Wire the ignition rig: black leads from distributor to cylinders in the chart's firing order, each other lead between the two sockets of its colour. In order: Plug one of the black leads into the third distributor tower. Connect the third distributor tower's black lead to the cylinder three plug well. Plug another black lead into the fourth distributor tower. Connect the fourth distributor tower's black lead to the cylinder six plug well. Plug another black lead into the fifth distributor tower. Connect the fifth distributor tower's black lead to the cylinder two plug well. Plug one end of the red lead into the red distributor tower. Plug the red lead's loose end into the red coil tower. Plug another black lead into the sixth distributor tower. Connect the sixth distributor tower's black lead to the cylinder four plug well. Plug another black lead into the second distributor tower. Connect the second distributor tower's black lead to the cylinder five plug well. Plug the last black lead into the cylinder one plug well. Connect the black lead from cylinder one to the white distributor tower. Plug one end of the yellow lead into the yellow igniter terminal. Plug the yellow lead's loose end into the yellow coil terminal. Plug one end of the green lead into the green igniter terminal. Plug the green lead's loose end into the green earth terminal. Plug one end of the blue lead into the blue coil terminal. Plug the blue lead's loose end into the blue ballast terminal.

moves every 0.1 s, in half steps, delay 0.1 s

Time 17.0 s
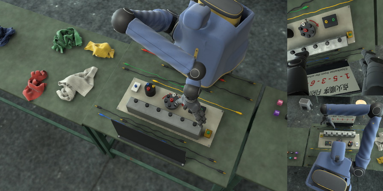C562 R534866415501600500572500431152t500408677i515590678m485590678e457761493

R503498501
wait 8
Rt500501500i500499500m500499500
R503496501t500509500i500491500m500491500
Rt500512500i500488500m500488500
R503496501t500511500i500489500m500489500
Rt500509499i500490499m500490499
Rt500507499i500489499m500489499
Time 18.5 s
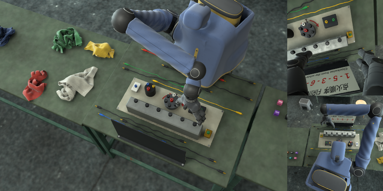C562 R534865415501600500572500431134t500421677i515577679m485577679e457761493

Rt500506500i500489500m500489500
Rt500506500i500488500m500488500
Rt500507500i500488500m500488500
R504498500t500508500i500488500m500488500
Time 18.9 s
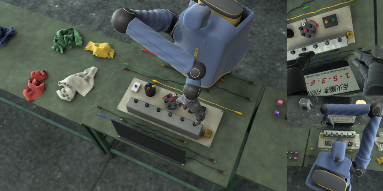C562 R534865415501600500572500431113t500429677i515564678m485564678e457761493

Rt500508500i500488500m500488500
R504496500t500509500i500488499m500488499
Rt500509500i500488494m500488494
Rt500509500i500488489m500488489
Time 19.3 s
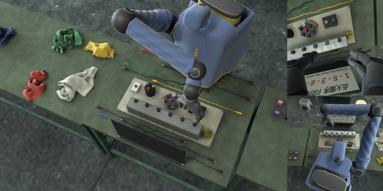C562 R535865415501600500572500431088t500439677i515549677m485549677e457761493

Rt500509500i500487484m500487484
R503498501t500510499i500489487m500489487
R503492501t500512493i500489493m500489493e499496498
R503486501t500512488i500490498m500490498e499488498
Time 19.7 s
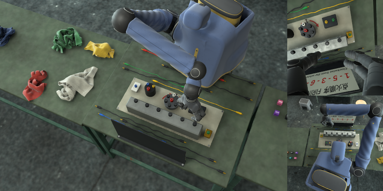C562 R535865415501600500572500431060t500450676i515533661m485533661e457760493

R503478501t500512483i500487499m500487499e499480498
R503472501t500512488i500494500m500494500e499474498
R503466501t500509494i500495500m500495500e498470496
R503460501t500507498i500497500m500497500e498464496
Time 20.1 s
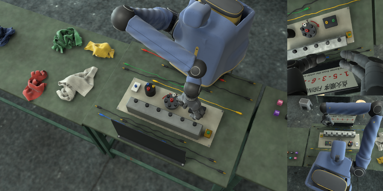C562 R535859415501600500572500431033t500466659i515522660m485522660e457754493

R503452501t500505500e499458498
R504448500t500505500e501456502
R504448500t500507500e501458502
R503456501t500506500e500462500
